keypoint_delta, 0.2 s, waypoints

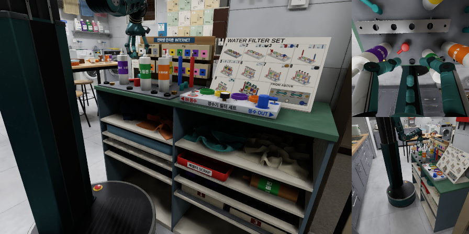R -200 49 1034, 0 100 0, 42 0 -91, 48, tips 0 -32 153, 28 16 153, -28 16 152. Base. Camera 983, 1 35 94, 100 -2 0

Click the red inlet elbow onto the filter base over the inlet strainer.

R497528507501500498496501505i501501499m500500500 B500500500
